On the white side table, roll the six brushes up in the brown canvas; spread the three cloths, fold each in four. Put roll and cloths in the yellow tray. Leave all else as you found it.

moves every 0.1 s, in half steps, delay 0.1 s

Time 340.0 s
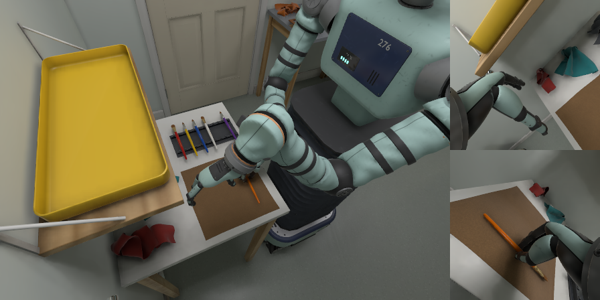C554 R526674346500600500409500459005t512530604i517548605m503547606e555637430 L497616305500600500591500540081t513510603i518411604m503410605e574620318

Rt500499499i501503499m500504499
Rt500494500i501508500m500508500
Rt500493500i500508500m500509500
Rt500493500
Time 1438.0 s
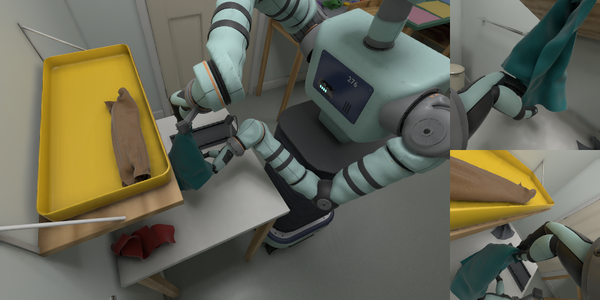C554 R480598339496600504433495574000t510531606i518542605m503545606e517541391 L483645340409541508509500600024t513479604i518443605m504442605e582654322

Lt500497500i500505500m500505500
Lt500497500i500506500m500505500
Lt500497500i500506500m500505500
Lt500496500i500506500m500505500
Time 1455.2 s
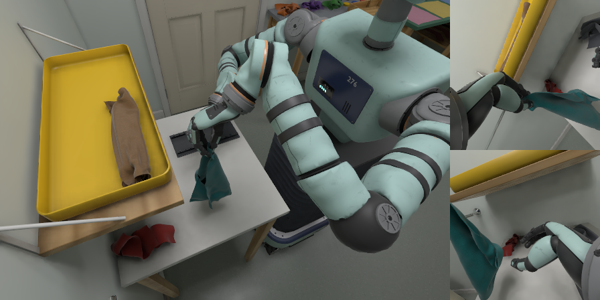C554 R488629351509547412401499489035t512515604i518563606m503563606e512629464 L495596320498596473597509524000t511466604i519461605m504458607e555581277

hold
hold
hold
hold
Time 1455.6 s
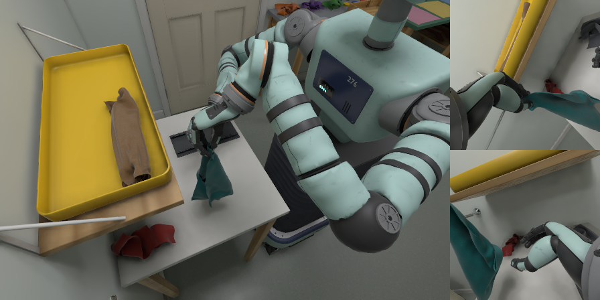C554 R488629351509547412401499489035t512515604i518563606m503563606e512629464 L495596320498596473597509524000t511466604i519461605m504458607e555581277

hold
hold
hold
hold
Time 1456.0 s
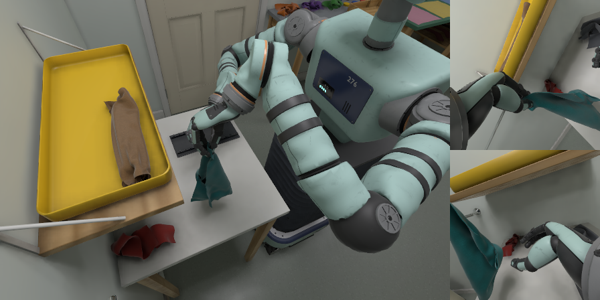C554 R488629351509547412401499489035t512515604i518563606m503563606e512629464 L495596320498596473597509524000t511466604i519461605m504458607e555581277

hold
hold
L502400501
L502334501
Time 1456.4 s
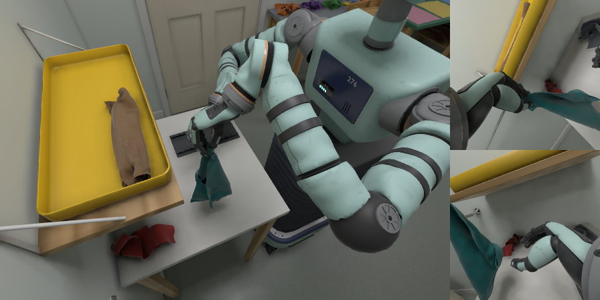C554 R488629351509547412401500489035t512515604i518563606m503563606e512629464 L494594319499596473597508524000t510466604i519461605m504459607e555581277

L505464503
L506604501
R501500498501500498500 L502520496
R500498496 L502392496
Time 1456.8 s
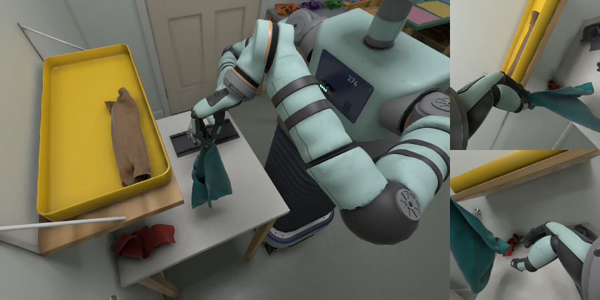C554 R489629352509547412401500489035t512515604i518563606m503563606e512629464 L495590320499596473597508524000t511465604i519461605m504459606e556573277

L505476503e496490507
L506602505e494586486
L503520499e496522498
L502392496e503428517
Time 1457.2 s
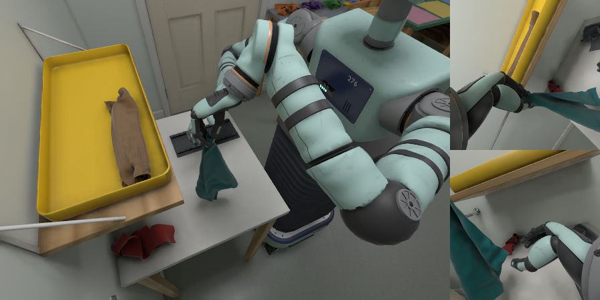C554 R489629352510547412401500489035t512515604i518563606m503563606e512629464 L495590320498596473597508524000t511465604i519461605m504459606e556573277

L504476502e497490505
L505620503e494594486
L503616499
L504542497
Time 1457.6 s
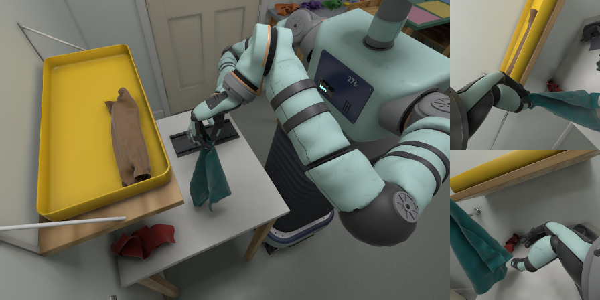C554 R489629352509547412401500489035t512515604i518563606m503563606e512629464 L495594320498596473597509524000t511465604i519461605m504459606e556574277

L504504500
hold
hold
hold
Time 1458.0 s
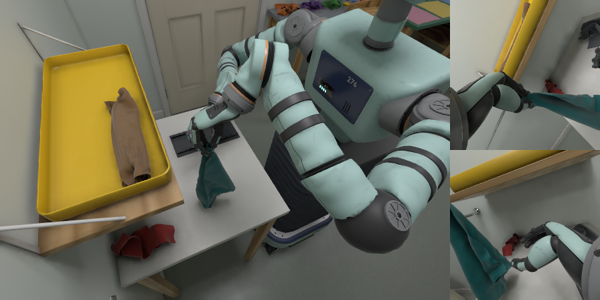C554 R489629352509547412401500489035t512515604i518563606m503563606e512629463 L495596320498596473597509524000t511465604i519461605m504459606e556578277

hold
hold
hold
hold
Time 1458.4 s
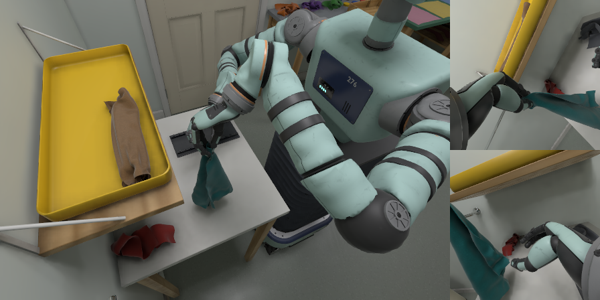C554 R488629351510547412401500489035t512515604i518563606m503563606e512629463 L495596320498596473597509524000t511465604i519461605m504459606e556578277

hold
hold
hold
hold
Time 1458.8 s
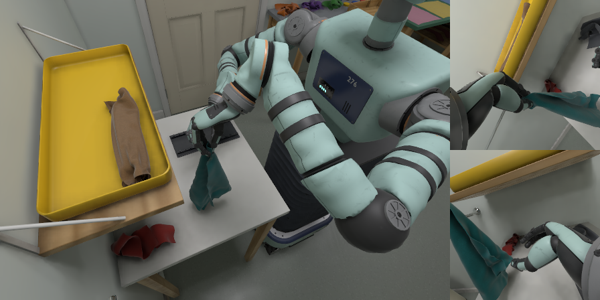C554 R488629351510547412401500489035t512515604i518563606m503563606e512629463 L495596320498596473597509524000t511465604i519461605m504459606e556578277

hold
hold
hold
hold
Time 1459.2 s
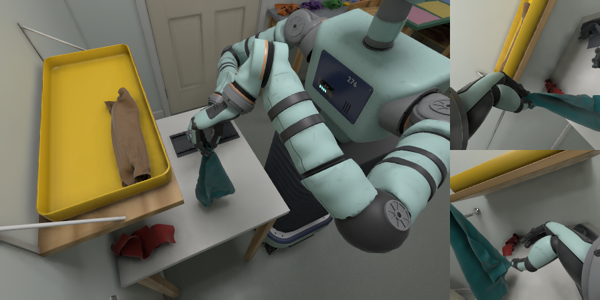C554 R488629351510547412401500489035t512515604i518563606m503563606e512629463 L495596320498596473597509524000t511465604i519461605m504459606e556578277

hold
hold
hold
hold
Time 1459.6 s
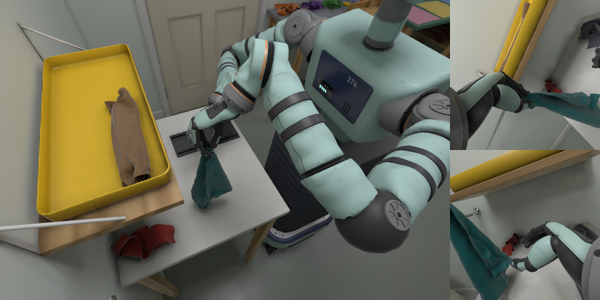C554 R488629351510547412401500489035t512515604i518563606m503563606e512629463 L495596320498596473597509524000t511465604i519461605m504459606e556578277

hold
hold
hold
hold
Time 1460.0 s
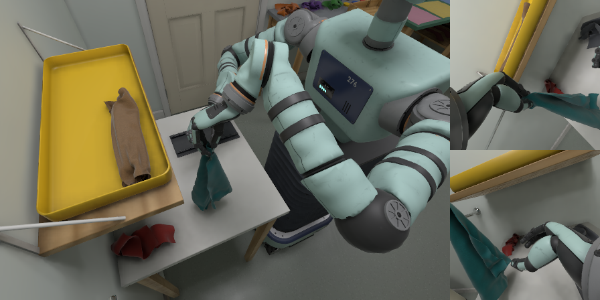C554 R488629351510547412401500489035t512515604i518563606m503563606e512629463 L495596320498596473597509524000t511465604i519461605m504459606e556578277

hold
hold
hold
hold
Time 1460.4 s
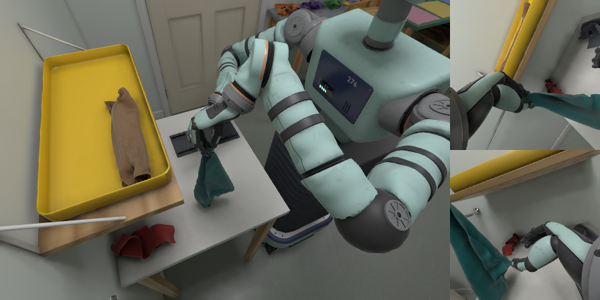C554 R488629351510547412401500489035t512515604i518563606m503563606e512629463 L495596320498596473597509524000t511465604i519461605m504459606e556578277

hold
hold
hold
hold
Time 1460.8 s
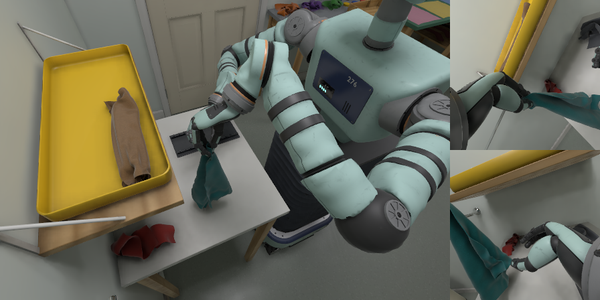C554 R488629351510547412401500489035t512515604i518563606m503563606e512629463 L495596320498596473597509524000t511465604i519461605m504459606e556578277

hold
hold
hold
hold
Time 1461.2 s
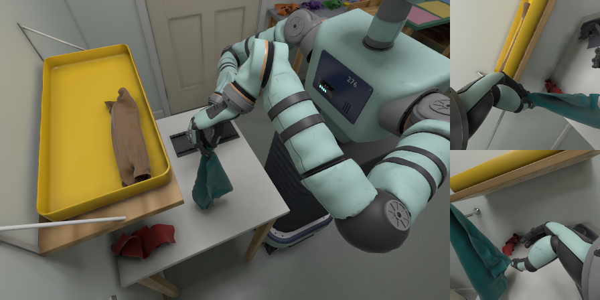C554 R488629351510547412401500489035t512515604i518563606m503563606e512629463 L495596320498596473597509524000t511465604i519461605m504459606e556578277

hold
hold
hold
hold
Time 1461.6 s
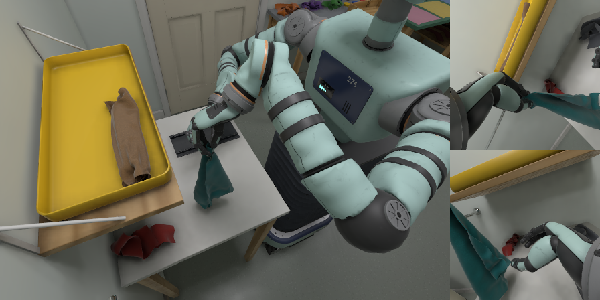C554 R488629351510547412401500489035t512515604i518563606m503563606e512629463 L495596320498596473597509524000t511465604i519461605m504459606e556578277

hold
hold
hold
hold
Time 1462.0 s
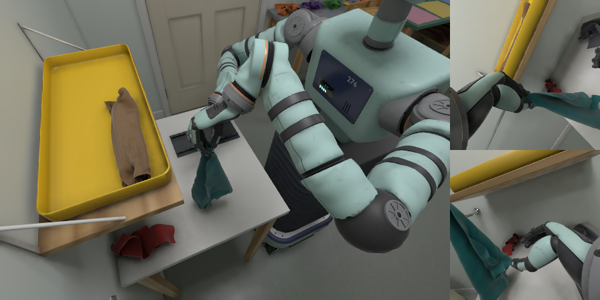C554 R488629351510547412401500489035t512515604i518563606m503563606e512629463 L495596320498596473597509524000t511465604i519461605m504459606e556578277

hold
hold
hold
hold
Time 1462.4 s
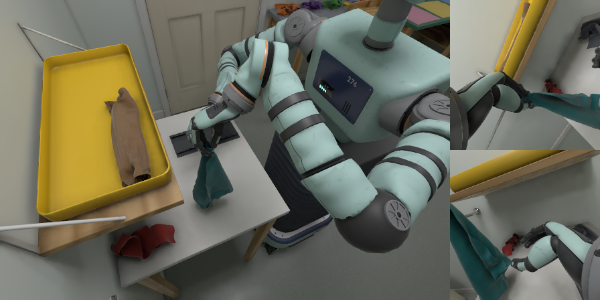C554 R488629351510547412401500489035t512515604i518563606m503563606e512629463 L495596320498596473597509524000t511465604i519461605m504459606e556578277

hold
hold
hold
hold
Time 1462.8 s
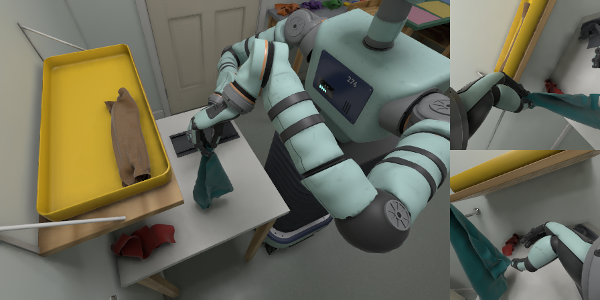C554 R488629351510547412401500489035t512515604i518563606m503563606e512629463 L495596320498596473597509524000t511465604i519461605m504459606e556578277

hold
hold
hold
hold
hold
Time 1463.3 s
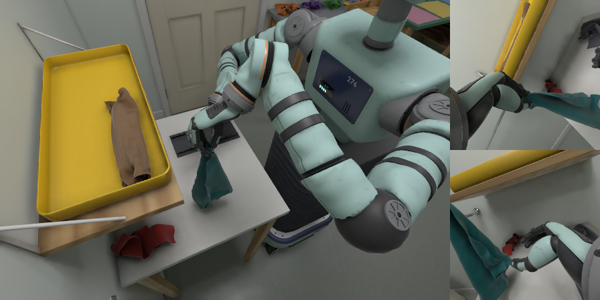C554 R488629351510547412401500489035t512515604i518563606m503563606e512629463 L495596320498596473597509524000t511465604i519461605m504459606e556578277

hold
hold
hold
hold
hold
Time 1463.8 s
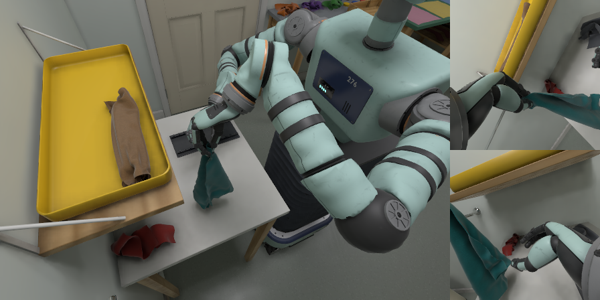C554 R488629351510547412401500489035t512515604i518563606m503563606e512629463 L495596320498596473597509524000t511465604i519461605m504459606e556578277

hold
hold
hold
hold
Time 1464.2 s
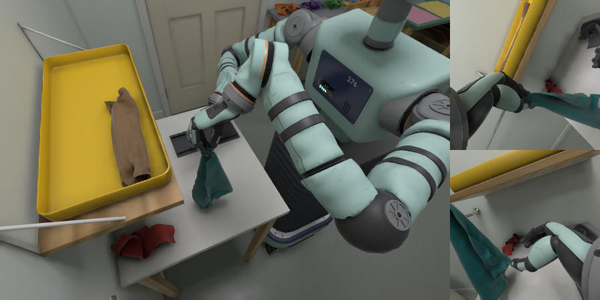C554 R488629351510547412401500489035t512515604i518563606m503563606e512629463 L495596320498596473597509524000t511465604i519461605m504459606e556578277

hold
hold
hold
hold
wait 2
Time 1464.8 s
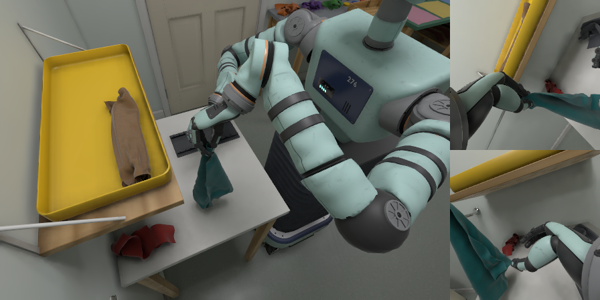C554 R488629351510547412401500489035t512515604i518563606m503563606e512629463 L495596320498596473597509524000t511465604i519461605m504459606e556578277

hold
hold
hold
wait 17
R502502496496496500500t500502500i500498500m500499500
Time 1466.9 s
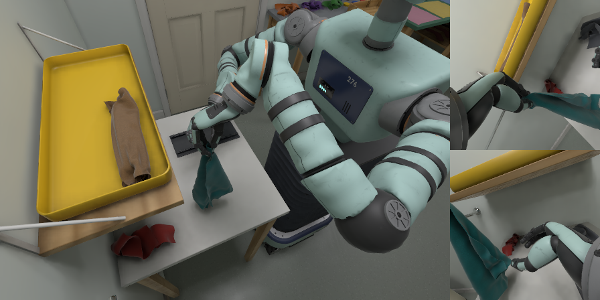C554 R488629351510547412401500489035t512515604i518563606m503563606e512629463 L495596320498596473597509524000t511465604i519461605m504459606e556578277

R503506495492490498500
R504510493490486497500m500499500
R504514488487486498500
R503516486486484497500
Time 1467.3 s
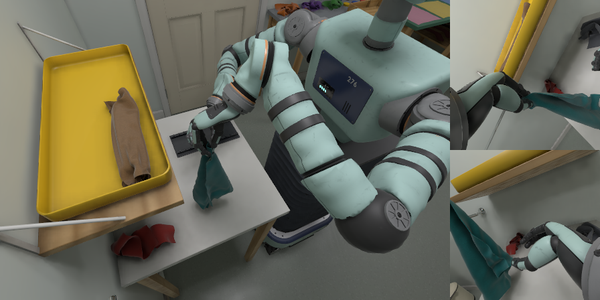C554 R489631350516542411401501483032t513517604i518562606m503562605e513629465 L495596320498596473597509524000t511465604i519461605m504459606e556578277

R504516484486482497500
R506516483486484497500
R507514481488488496500
R507512481492490498500
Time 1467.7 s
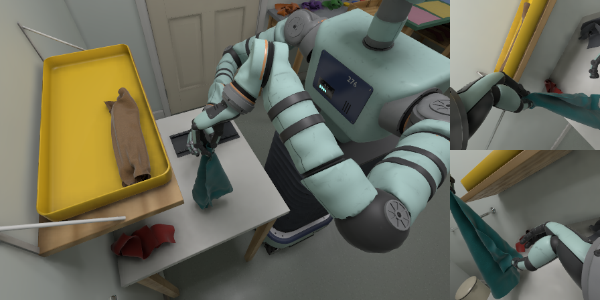C554 R490635346528532409404500471032t513517604i518561606m503562605e514630465 L495596320498596473597509524000t511465604i519461605m504459606e556578277

R508510479494492499500
R508508479
R509508478
R512506475
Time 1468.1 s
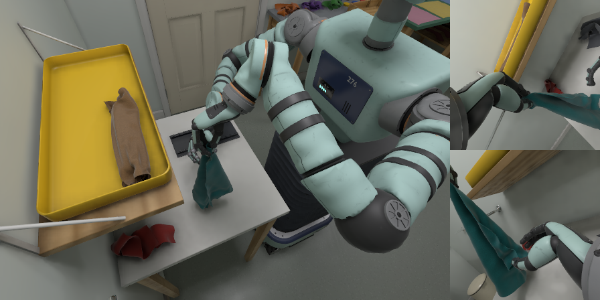C554 R491638342533527410406500465032t513517604i518561606m503562605e513632461 L495596320498596473597509524000t511465604i519461605m504459606e556578277

R513506473
R513504473
R512502475
R510502480
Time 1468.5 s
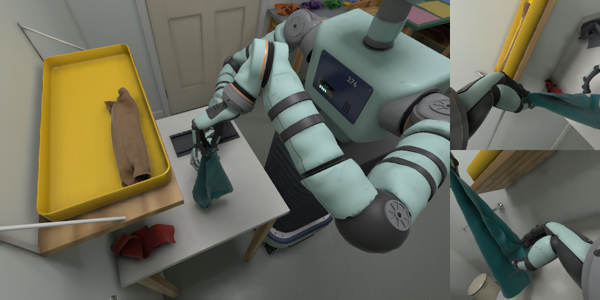C554 R493639336533527410406500465032t513517604i518561606m503562605e515636456 L495596320498596473597509524000t511465604i519461605m504459606e556578277

R507500486
R504498491
hold
hold
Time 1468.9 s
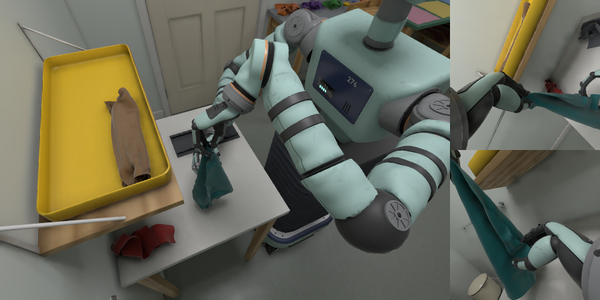C554 R494640333533528410406500465032t513517604i518561606m503562605e515638452 L495596320498596473597509524000t511465604i519461605m504459606e556578277

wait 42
Rt500502500i500496500m500497500
Rt500505500i500493500m500494500
hold
Rt500504500i500493500m500494500
Rt500504500i500493500m500494500
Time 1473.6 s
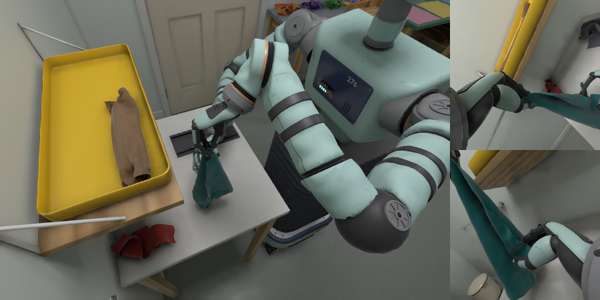C554 R494640333533528410406500465023t513521604i518556606m503557606e515638452 L495596320498596473597509524000t511465604i519461605m504459606e556578277

Rt500504500i500493500m500494500
Rt500504500i500493500m500494500
Rt500505500i500493500m500494500
Rt500505500i500493499m500494500
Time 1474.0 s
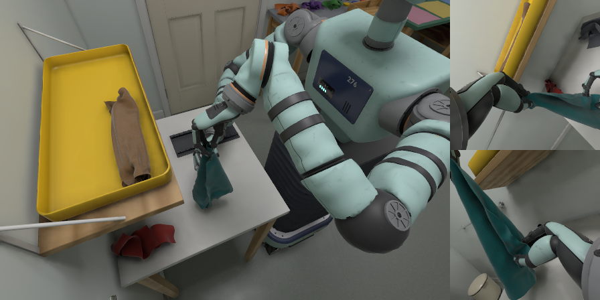C554 R494640333533528410406500465012t513525605i518548606m503551606e515638452 L495596320498596473597509524000t511465604i519461605m504459606e556578277

Rt500505500i500492498m500494500
Rt500505500i500494498m500494500
Rt500505500m500494500
Rt500506500m500494500
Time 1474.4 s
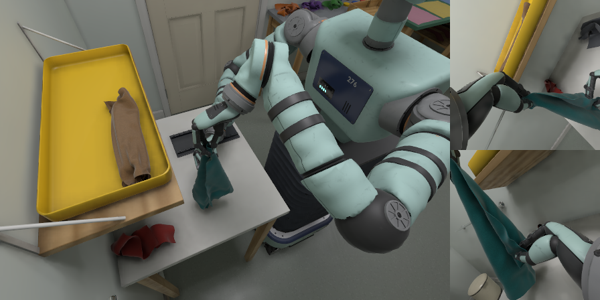C554 R494640333533528410406500465001t513529605i518541605m503544606e515638452 L495596320498596473597509524000t511465604i519461605m504459606e556578277

Rt500507499m500496499
Rt500508499
Rt501511496i499495498m501495497
Rt502518493i498490496m501493496
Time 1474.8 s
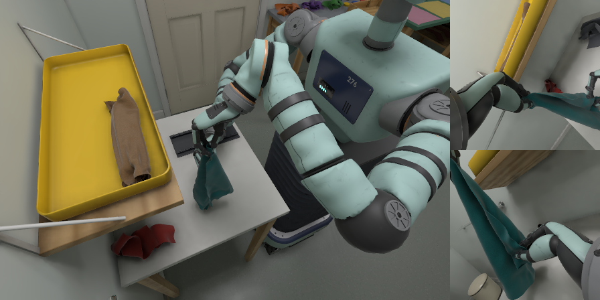C554 R494640333533528410406500465000t512531606i519542605m503540606e515638452 L495596320498596473597509524000t511465604i519461605m504459606e556578277

Rt503523490i497486494m501491495
hold
hold
hold
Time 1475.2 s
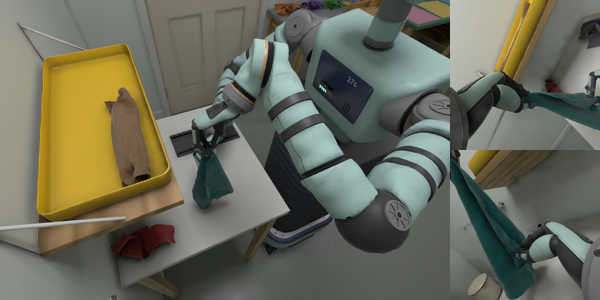C554 R494640333533528410406500465000t513532605i519539605m505540606e515638452 L495596320498596473597509524000t511465604i519461605m504459606e556578277

hold
hold
hold
hold
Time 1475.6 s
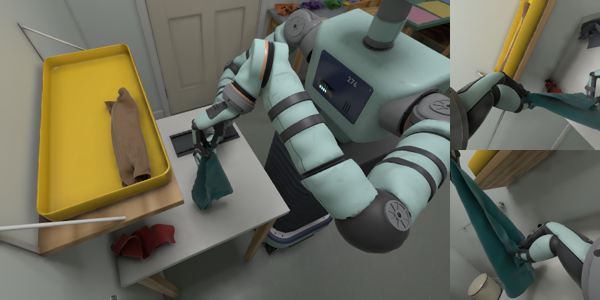C554 R494640333533528410406500465000t513532605i519539604m506540606e515638452 L495596320498596473597509524000t511465604i519461605m504459606e556578277

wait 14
R501492507505498503500 L506498496502500501500
R499486515508498506500 L508498493505500503500
R496482522512496508500e470456521 L512498490508500502500
R494478526517496511500e462440523 L514498489510502503500
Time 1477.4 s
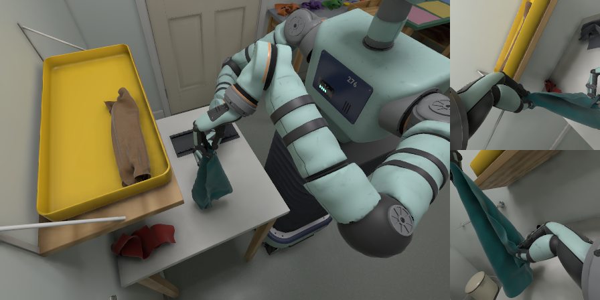C554 R494639335533532411407499464000t513532605i519539604m506540606e513636454 L495596319497597476597509524000t511465604i519461605m504459606e557579275

R493474528519494512500 L514498489510502503500
R493472528521494513500 L515500487510500503500
R493472528520494514500 L514500489512502504500
R494472526518494513500 L513500491513502502500
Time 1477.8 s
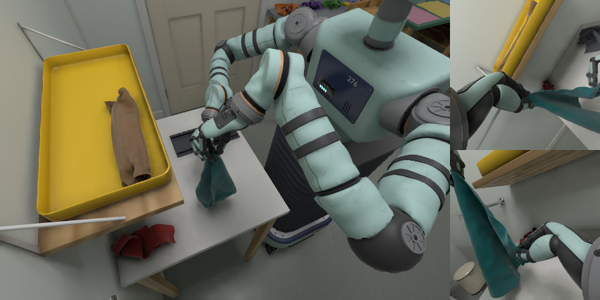C554 R492634341533548419408496460000t512532605i519539605m506540606e505622459 L498597316495598483597509524000t511465604i519461605m504459606e561582271

R496472522517494511500 L513502491511502501500
R494472521517494511500 L513504491510502503500
R496472521517494511500 L513504493510500503500
R496470521517494511500 L513504493510500503500
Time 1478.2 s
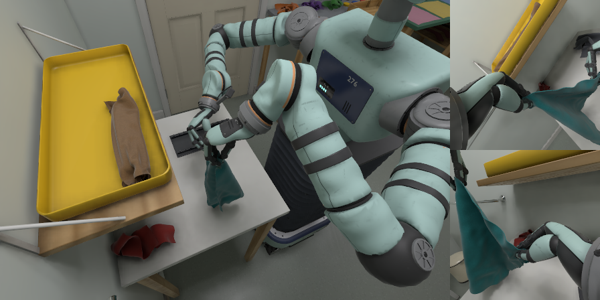C554 R490629347531561427411493456000t512532605i519539604m506540606e501609463 L500598315493599492597509523000t511465604i519461605m504460606e565586268

R497470519517496511500 L512506495510502503500
R496470518517496511500 L511508496510502503500e513532493
R496468516517494511500 L511508496510502503500
R497468514517494511500 L510508498508502502500
